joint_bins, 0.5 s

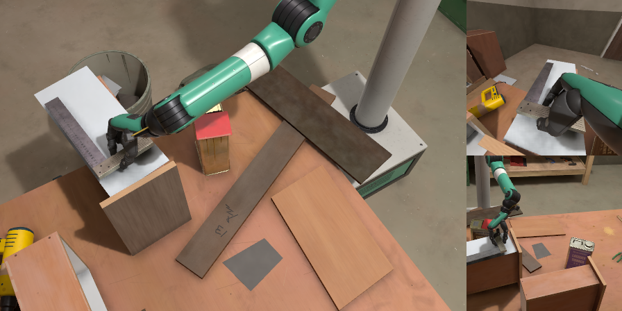R joints -9 36 51 -37 -67 109, 856 4 340, 44 12 -89, 15 -99 -6, 15, tips 22 34 153, 23 84 155, 9 55 79. Camera 886 679 1377, -24 -44 -86, -87 50 -1

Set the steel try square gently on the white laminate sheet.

128 130 118 126 135 133 0 128 128 128 128 128 128 128 128 128
